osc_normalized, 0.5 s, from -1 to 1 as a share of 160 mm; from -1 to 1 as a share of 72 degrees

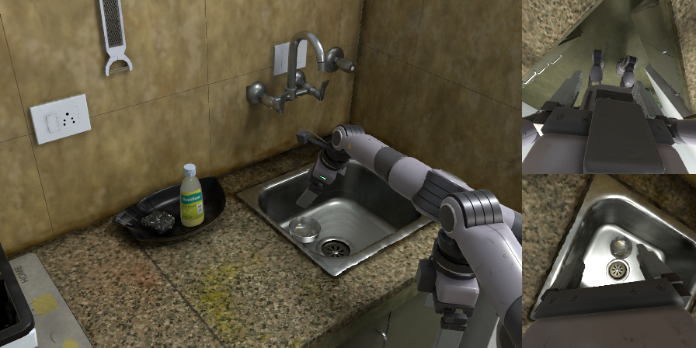R 551 -472 942, 40 -26 -88, -16 -96 21, 94. L 326 86 1105, 0 0 -100, 0 -100 0, 94. Camera 519 683 1745, 11 -83 -55, -99 -14 2

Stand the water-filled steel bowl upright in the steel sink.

done
